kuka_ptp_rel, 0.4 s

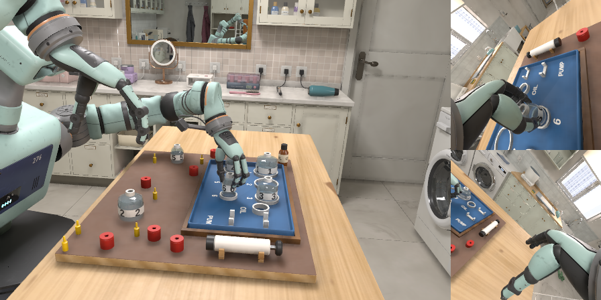R joints 157 86 -89 99 -116 115 -173, 513 -257 276, 0 0 -100, 100 0 0, 81, tips 13 -10 103, 18 89 104, 3 90 105. L joints 107 57 -58 94 107 -87 54, 629 81 70, 0 0 -100, -83 56 0, 26, tips 13 -18 104, 17 -57 105, 3 -57 105. Torso joints 94. Base. Camera 751 -708 425, -16 93 -33, 98 18 4

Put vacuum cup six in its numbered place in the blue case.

L: PTP_REL {A1 -0.90, A2 0.01, A3 -0.08, A4 0.53, A5 -1.00, A6 0.75, A7 -0.03}
L: GRIP(11.7)
